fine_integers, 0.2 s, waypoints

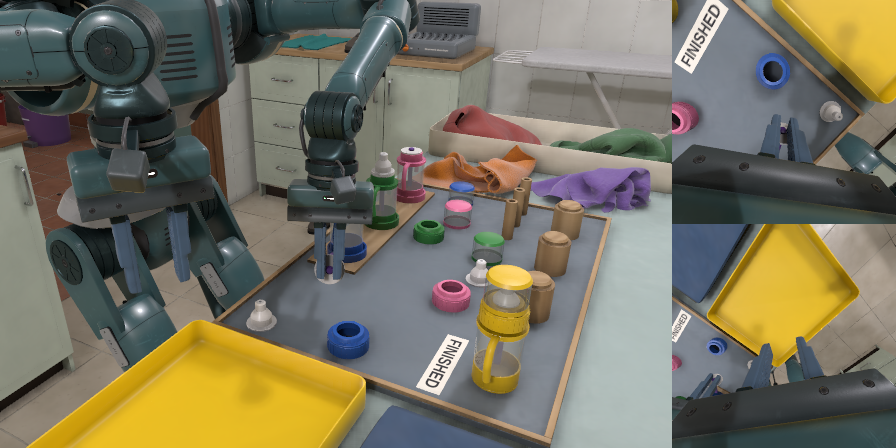R 381 -385 1015, 0 0 -100, -56 -83 0, 34. L 415 -116 890, 4 -15 -99, -90 -43 2, 11. Base. Camera 755 -716 1291, -43 79 -43, 88 48 0
38075,-38459,101499,-29998,9251,82,3397,41461,-11645,89001,25638,-16237,1778,1092,0,0,0

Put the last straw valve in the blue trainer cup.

38082,-38431,101510,-30001,9252,81,3397,42349,-11563,91448,24064,-16521,1878,663,-6,9,0
